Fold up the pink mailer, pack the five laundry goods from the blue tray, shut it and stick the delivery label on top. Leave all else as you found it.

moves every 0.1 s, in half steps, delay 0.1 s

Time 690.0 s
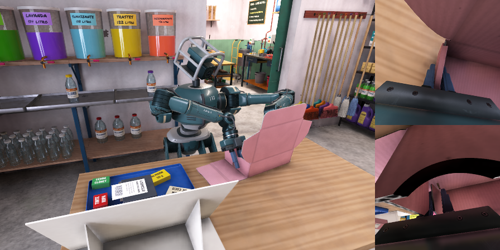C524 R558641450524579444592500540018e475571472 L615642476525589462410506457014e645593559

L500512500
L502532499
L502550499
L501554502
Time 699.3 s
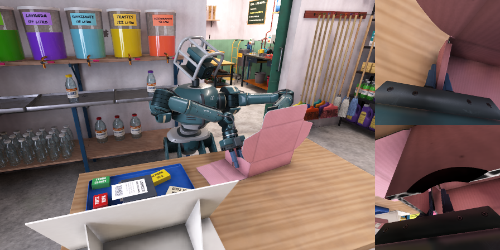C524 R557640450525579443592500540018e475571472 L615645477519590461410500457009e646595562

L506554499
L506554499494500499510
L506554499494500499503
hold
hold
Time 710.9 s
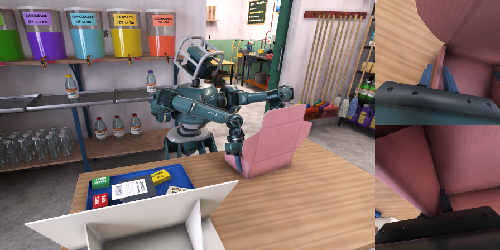C524 R559644446516589458590504543016e480571473 L615625481520589459410500457026e646590565

R498534497503502493492
R498534497501500494494
R501536497499498498495
R501542497497500499495
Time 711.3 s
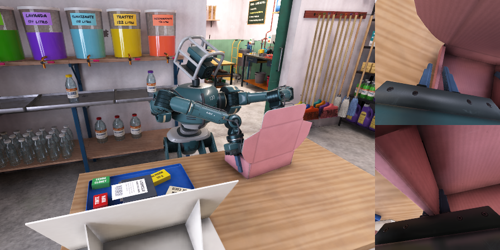C524 R559644446519590460591499542009e477572472 L615625481520589459410500457026e646590565

R501550497
R501552497
R501552497497500499510 L501504494
R501552497499500498503
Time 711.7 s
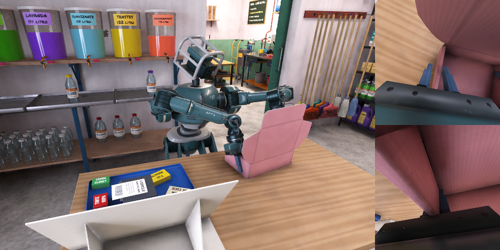C524 R559644446519590460591500542009e478572472 L614625481520589458410500457026e646590565

hold
R499544494494500499500
hold
hold
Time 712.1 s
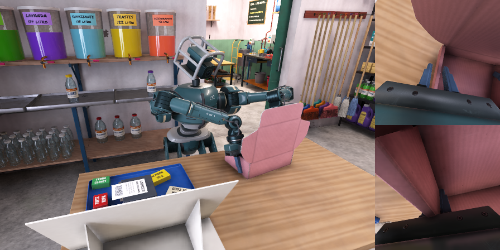C524 R559645447519591462591499542012e478573472 L614625481520589458410500457026e646590565

hold
hold
R499518494493500497504 L501492490497516502524
R498498492493500497488e496488505 L500480484490530504500
R500494493 L500472484487536506500
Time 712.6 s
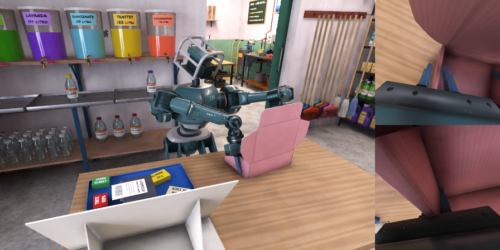C524 R559645447519591463591499543016e477573472 L614624480517589457408499461031e646590565

R496496493 L498468485485538507500
R470498497493502497500 L498470485485538507500
R438500498496506498500 L496472486484538505500e501502525
R421502501497508499500 L494472487486538504500
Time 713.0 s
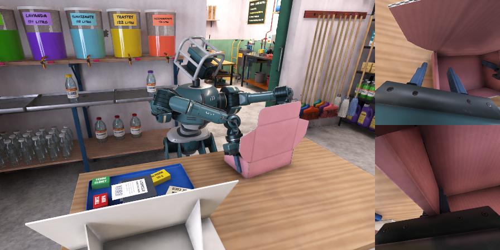C524 R556644446519590460591500542009e475570472 L614618477500584446401492487050e647593571

R418502501499508498500 L495472489486536504500
R419504502499508498500 L497474488487536506500
R418504501499508498500e431486507 L497472488485538507500
R418504501498508501500 L496470490485538507500
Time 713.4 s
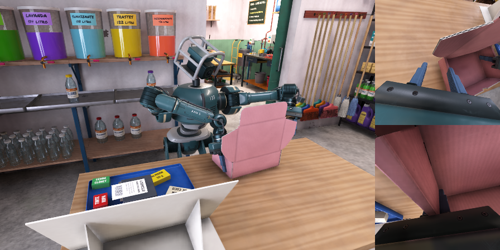C524 R540644447517590459593499536009e460568472 L613612474482578440402488515050e647593575

R426504501498508501500 L496470490486538504500
R452504501 L495472489486538504500
R481502500497502499517 L495472489487536506500
L498472492487536506500
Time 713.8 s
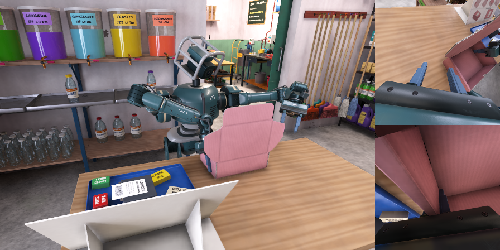C524 R526644447514590459595500531009e449566474 L612606472462571441410487543050e647594574

R500496500 L496470493484538505500
R495460515 L496470493484538505500
R489422528499498498539 L498470492486538504500
R481402530500494500500e459458537 L497472495487536506500
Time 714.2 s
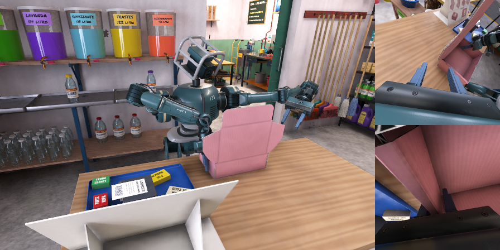C524 R525641448514589458595500531026e447565475 L612600470443563447426489566050e647594569

R475410520501490502500e454468535 L497472495487536506500e493492462
R464442491501480502500e441498522 L499472494486538504500e491490459
R455476462502468503500e431526510 L499470494484538505500
R449498444504462502500e432540504 L498472492485536507500
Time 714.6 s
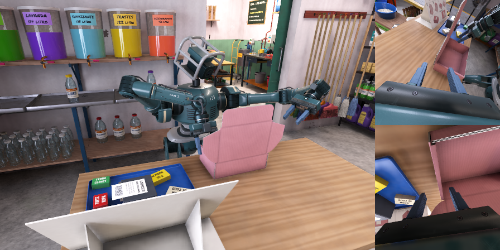C524 R520623452517589459592500539062e437559481 L611593469428556459447494585050e645593561

R450502441504462502500 L499474494487534506500
R449500444502462503500 L499482498492522502500
R449500444502462503500
R449500444502462503500
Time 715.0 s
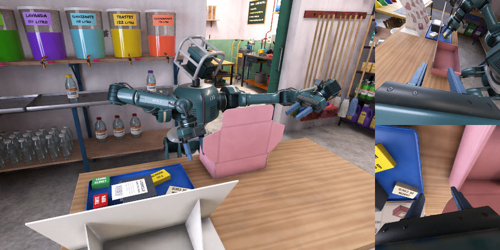C524 R509623440526591467578500562065e424568482 L611588468418550472468500595050e643591551

R449500444502460503500
R449502444500460504500
R450500446500462504500e493518497
R450500446502462503500e501514494
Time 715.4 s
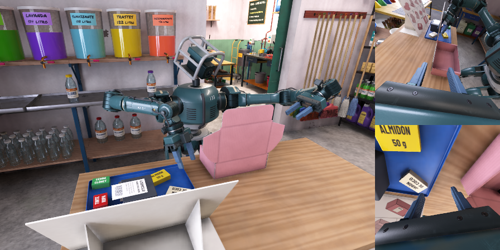C524 R498623428531592477558500582065e418576482 L611588468418550472468500595050e643591551

R448500445502462503500e509514488
R448502445502462503500
R453500449500464504500
R471502468499476503500
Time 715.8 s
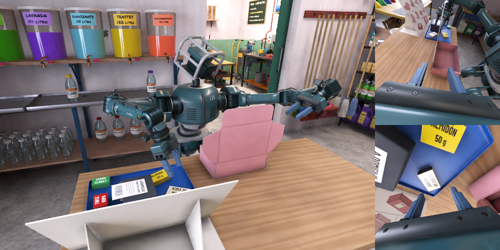C524 R487623417534593489534499594065e419579480 L611588468418550472468500595050e643591551

R490500487
hold
hold
hold
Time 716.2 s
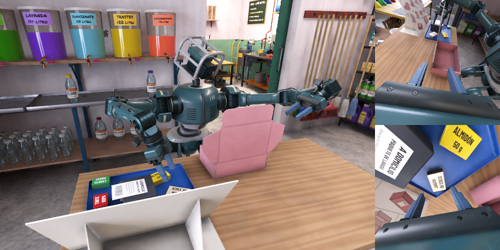C524 R483623413534594492523499597065e422580478 L611588468418550472468500595050e643591551

hold
L498500501
L498498504
hold
hold
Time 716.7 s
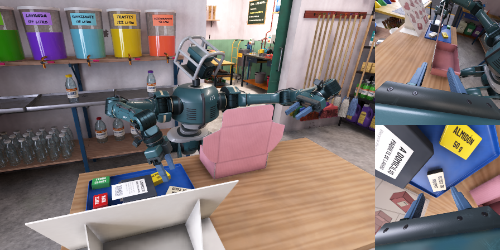C524 R483623413534594492524500597065e421580478 L611588468418550472468500595050e643591552

hold
R511536498501500502503
R521570496
R526584496e511526487
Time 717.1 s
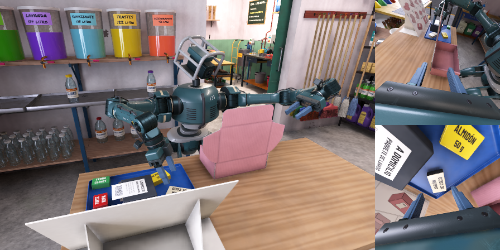C524 R484628413533594492524499597068e422581478 L611588469418550472468500595050e643591552

R526572496499500498497e510518489
R521558496 L500500500
R517546497500500500497
R508526498
